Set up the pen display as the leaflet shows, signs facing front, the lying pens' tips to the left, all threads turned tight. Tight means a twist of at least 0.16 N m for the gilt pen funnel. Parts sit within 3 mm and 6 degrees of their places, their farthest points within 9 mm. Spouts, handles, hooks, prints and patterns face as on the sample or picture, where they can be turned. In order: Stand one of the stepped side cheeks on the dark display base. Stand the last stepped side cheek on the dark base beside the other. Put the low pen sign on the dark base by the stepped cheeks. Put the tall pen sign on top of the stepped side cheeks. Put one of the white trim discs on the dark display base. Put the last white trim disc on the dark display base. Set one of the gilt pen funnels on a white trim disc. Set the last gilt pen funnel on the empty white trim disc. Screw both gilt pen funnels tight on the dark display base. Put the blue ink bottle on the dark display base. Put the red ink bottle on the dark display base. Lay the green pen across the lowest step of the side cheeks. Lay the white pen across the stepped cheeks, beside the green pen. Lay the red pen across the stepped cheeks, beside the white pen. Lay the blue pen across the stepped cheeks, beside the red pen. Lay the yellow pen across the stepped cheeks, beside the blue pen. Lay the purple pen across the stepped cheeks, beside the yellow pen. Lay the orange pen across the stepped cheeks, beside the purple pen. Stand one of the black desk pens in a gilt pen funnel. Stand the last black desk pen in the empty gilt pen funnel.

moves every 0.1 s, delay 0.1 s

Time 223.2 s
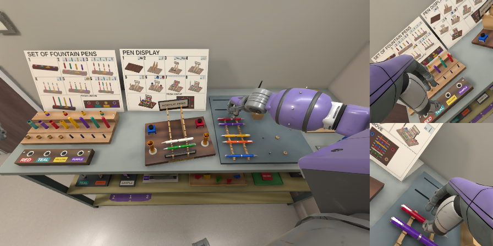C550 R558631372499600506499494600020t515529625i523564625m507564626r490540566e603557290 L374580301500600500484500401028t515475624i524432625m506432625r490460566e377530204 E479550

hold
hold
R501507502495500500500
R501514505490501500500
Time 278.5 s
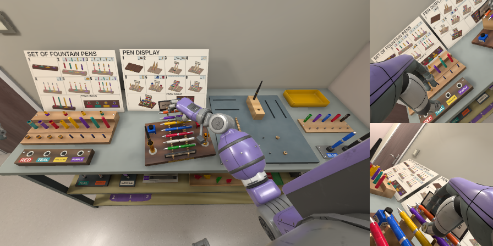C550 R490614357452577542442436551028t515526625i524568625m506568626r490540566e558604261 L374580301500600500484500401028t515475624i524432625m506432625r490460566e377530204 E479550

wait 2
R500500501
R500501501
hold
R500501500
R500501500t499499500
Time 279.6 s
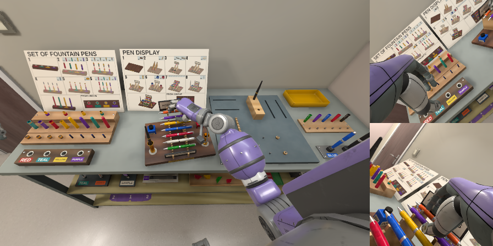C550 R490615357452577542442436551028t515525624i524568625m506568626r490540566e558604261 L374580301500600500484500401028t515475624i524432625m506432625r490460566e377530204 E479550

hold
hold
Rt500501501
hold
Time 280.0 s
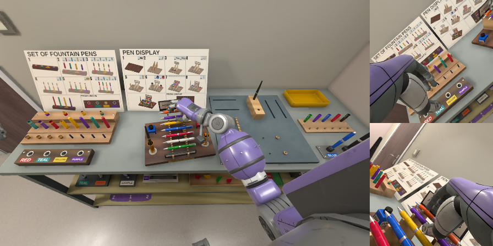C550 R490615357452577542442436551029t515525624i524568625m506568626r490540566e558604261 L374580301500600500484500401028t515475624i524432625m506432625r490460566e377530204 E479550

R500501500
hold
R499502500
hold
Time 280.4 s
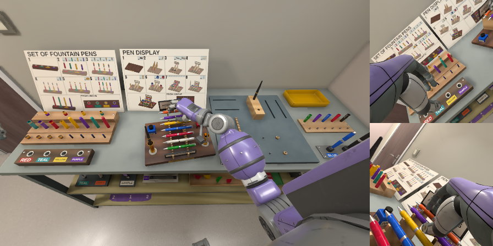C550 R490615357452577542442436551028t515525625i524568625m506568626r490540566e558604261 L374580301500600500484500401028t515475624i524432625m506432625r490460566e377530204 E479550

Rt500500499
hold
hold
hold
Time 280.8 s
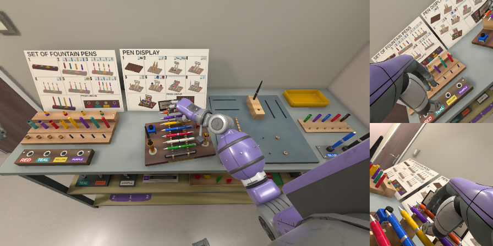C550 R489615357452577542442436551028t515525624i524568625m506568626r490540566e558604261 L374580301500600500484500401028t515475624i524432625m506432625r490460566e377530204 E479550

hold
hold
hold
hold
R501499498
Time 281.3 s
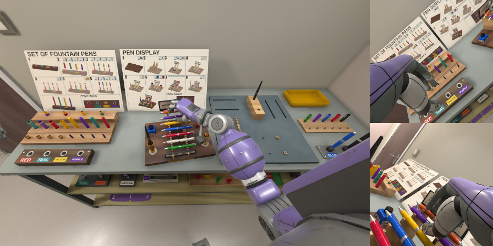C550 R489615357452577542442436551028t515525624i524568625m506568626r490540566e558604261 L374580301500600500484500401028t515475624i524432625m506432625r490460566e377530204 E479550

R502494496
R503489495t500501501i500499500m500498500
R508483498498503501500t500502500i500498500m500497499
R516479503496506500500t501511498i499494499m500493498r500500498
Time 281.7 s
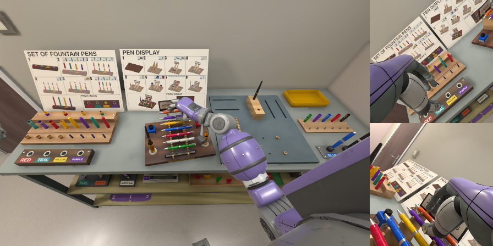C550 R492610356453577542444437553025t515527624i524567625m506566625r490540566e558604259 L374580301500600500484500401028t515475624i524432625m506432625r490460566e377530204 E479550

R532477511492510500500t500501500i500499500m501500500r500499500
R546479517488515501500i500501500r500500501e497499506
R555481520486518503500m500503501e497498509
R557485521485519504500
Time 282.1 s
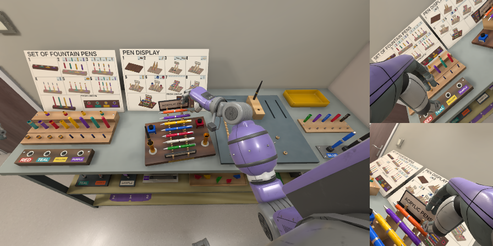C550 R509602362458582539457445571023t515528624i524566625m507566625r490540566e558604262 L374580301500600500484500401028t515475624i524432625m506432625r490460566e377530204 E479550

R558489522485520505500
R559490522486520506500
R559492521487519507500
R561493522487520508500e507492521
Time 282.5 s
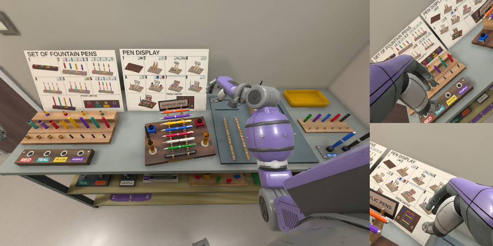C550 R534598371461586532484459590024t515527624i524567625m506566625r490540566e561602269 L374580301500600500484500401028t515475624i524432625m506432625r490460566e377530204 E479550

R561495522488520510500
R561496522489520511500
R561498521490520511500
R560500520491520512500
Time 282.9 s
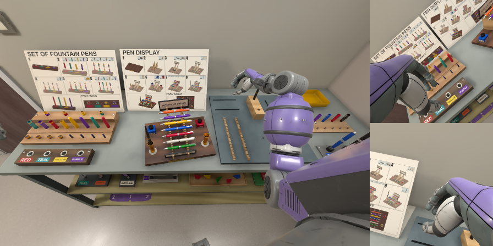C550 R563596381455584530521477595024t515527624i524567625m506566625r490540566e565597278 L374580301500600500484500401028t515475624i524432625m506432625r490460566e377530204 E479550

R561502521493520513500
R561504521494520513500
R560508520496520514500
R558512519497520514500
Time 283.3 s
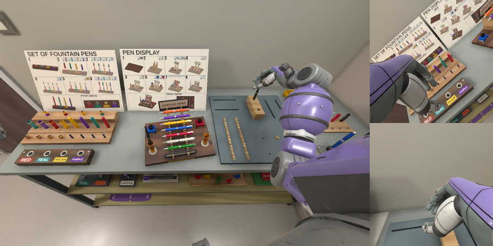C550 R588598389447576538550493586024t515527624i524567625m506566625r490540566e571590286 L374580301500600500484500401028t515475624i524432625m506432625r490460566e377530204 E479550

R549521516498517511500
R538530513499513508500
R521542508500508505500
R508548503
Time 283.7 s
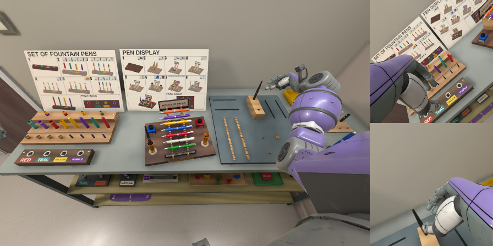C550 R602609394445570545564501577024t515527624i524567625m506566625r490540566e574585291 L374580301500600500484500401028t515475624i524432625m506432625r490460566e377530204 E479550

R501541500
R499527500
R499512500
hold
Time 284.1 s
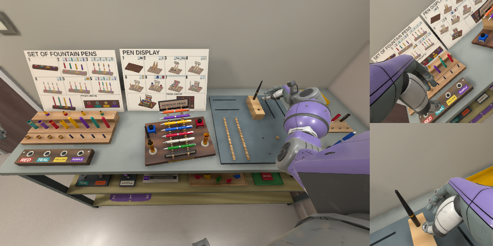C550 R602621394445570546564500577024t515527624i524567625m506566625r490540566e573586290 L374580301500600500484500401028t515475624i524432625m506432625r490460566e377530204 E479550

R500501500
hold
R499500501
R495499504
R489499508
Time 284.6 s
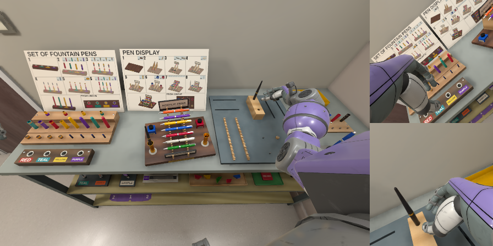C550 R601621395446570546564500577024t515527624i524567625m506566625r490540566e573586291 L374580301500600500484500401028t515475624i524432625m506432625r490460566e377530204 E479550

R486500511
R486500511
R488499510
R490499508t500504500i500498500m500497500
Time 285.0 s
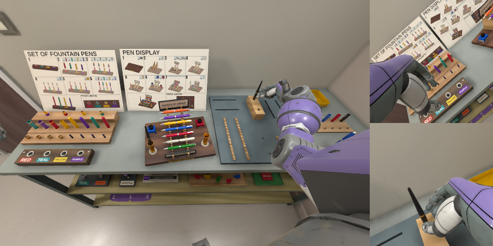C550 R596621399446571545564500577024t515527624i524567625m506566625r490540566e570585293 L374580301500600500484500401028t515475624i524432625m506432625r490460566e377530204 E479550

R494500505t500506500i500496500m500495500
Ri500496500m500495500
Rt500505500i500495500m500495500
Rt500504500i500495500m500495500
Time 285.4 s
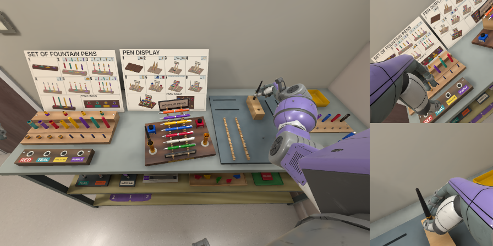C550 R594621401446571545564500577013t515533624i524562625m506561625r490540566e570585294 L374580301500600500484500401028t515475624i524432625m506432625r490460566e377530204 E479550

Rt500504500i500495500m500495500
Rt500504500i500495500m500495500
Rt500499500i500495500m500500499
Rt500503499i500499500m500498499
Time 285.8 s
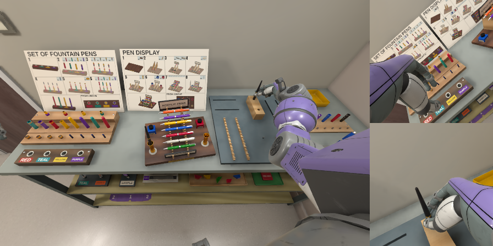C550 R594621401446570546564500577008t515534625i524557626m506558626r490540566e570585294 L374580301500600500484500401028t515475624i524432625m506432625r490460566e377530204 E479550

Rt500508497i499498499m500496498r500500498
R500499500t501511497r500500497e497500502
R500491500t501508498r500500497
R500481500r500500497
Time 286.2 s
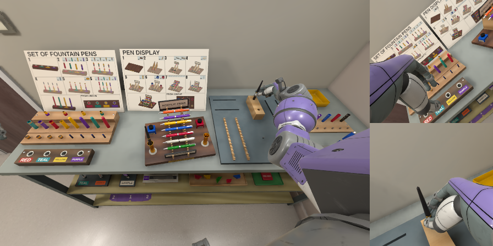C550 R594620400446570545564500577006t515536624i524558626m507557626r490541564e569585295 L374580301500600500484500401028t515475624i524432625m506432625r490460566e377530204 E479550

R500470500i500496498r500500497
R499464499500499500500r500500497
R492466492500495500500m499496498r500500497
R482473484500491500500t501508498i499497499m499495498
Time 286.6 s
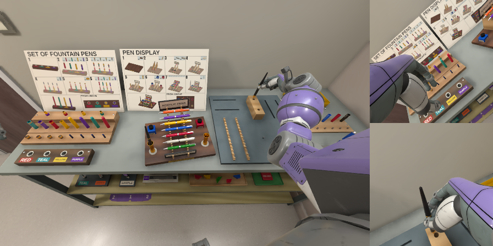C550 R592605398444571543561500579006t515536624i524557625m506557625r490541560e569585294 L374580301500600500484500401028t515475624i524432625m506432625r490460566e377530204 E479550

R468481472500484500500t501509497i499496499r500501498
R457487463500478500500r500501498
R452492458500475500500r500501498
R449494456500474501500r500501498e493516479
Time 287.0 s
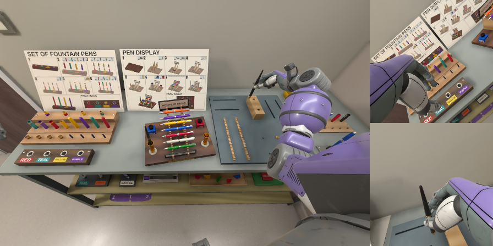C550 R576600385435571527539500592006t516537624i524558625m506557625r490542557e568592286 L374580301500600500484500401028t515475624i524432625m506432625r490460566e377530204 E479550

R449496456500474501500
R448497456500474501500
R449498457499474501500
R448499456499473501500
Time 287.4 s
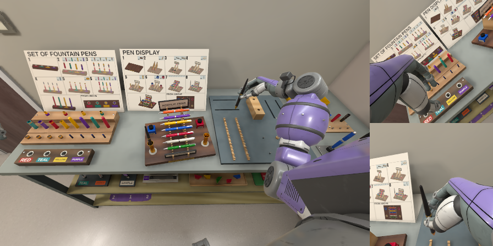C550 R554599365430571502503500600006t516537624i524558625m506557625r490542556e564597278 L374580301500600500484500401028t515475624i524432625m506432625r490460566e377530204 E479550

R449500457500474500500
R449502458500475501500e488508488
R451504460500475501500e491506488
R454506463500477501500e501504486
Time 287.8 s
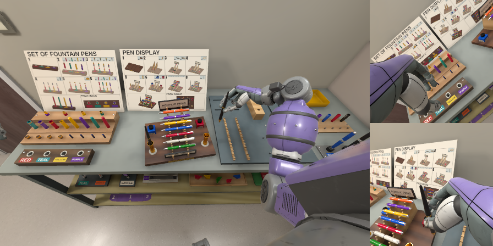C550 R533599347434571477467500595006t516537624i524558625m506557625r490542556e561601272 L374580301500600500484500401028t515475624i524432625m506432625r490460566e377530204 E479550

R467507472500483501500e504503489
R480508482499490501500
R490505492499495500500
R496502498500498500500
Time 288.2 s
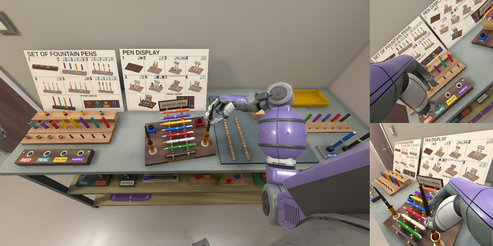C550 R523602338438571466452500588006t516537624i524558625m506557625r490542556e561602268 L374580301500600500484500401028t515475624i524432625m506432625r490460566e377530204 E479550

hold
hold
R501505500502500499500t500508498m500495498r500501499
R501510500505500498500
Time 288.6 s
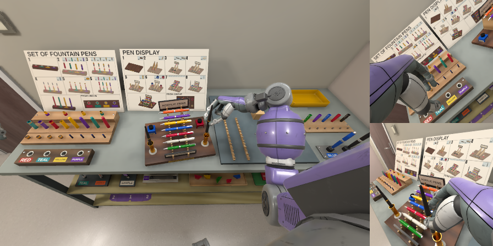C550 R523603338439572466451499587006t515536624i524557625m506557625r490543556e561602268 L374580301500600500484500401028t515475624i524432625m506432625r490460566e377530204 E479550

R500513500
R500513499502500499500
R500513500
R500513500
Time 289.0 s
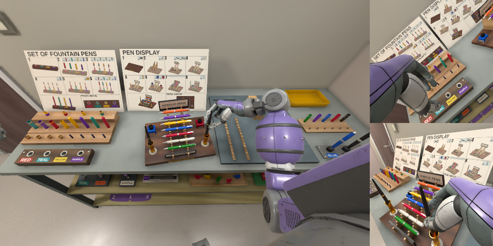C550 R523608338440574469451497587006t515536625i524557625m506557625r490543555e561603264 L374580301500600500484500401028t515475624i524432625m506432625r490460566e377530204 E479550

R500514500
R500514500
R500513500
R500510500
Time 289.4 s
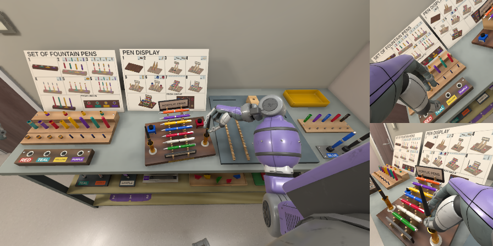C550 R524615338440574469451497587006t515536625i524557625m506556625r490543555e561603263 L374580301500600500484500401028t515475624i524432625m506432625r490460566e377530204 E479550

R500506500
hold
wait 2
Rt500504499i499498499m500498499
Rt501500500i500499500m500499500
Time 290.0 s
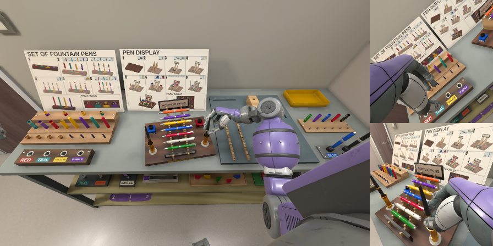C550 R524616338440574469451497587006t515536625i524557625m506556625r490543555e561603262 L374580301500600500484500401028t515475624i524432625m506432625r490460566e377530204 E479550

Rt500499500i500501500m500501500
Rt500499500i500502500m500502500
Rt500498500i500503500m500503500
Rt500497500i500503500m500503500
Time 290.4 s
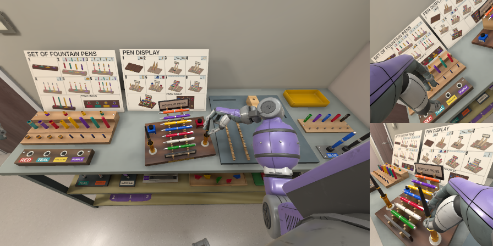C550 R523616338440574469451497587009t516534625i524559625m506558626r490543555e561603262 L374580301500600500484500401028t515475624i524432625m506432625r490460566e377530204 E479550

Rt500494500i500505500m500506500r500498504
Rt500496500r500497506
Rr500497507
Rr500499506
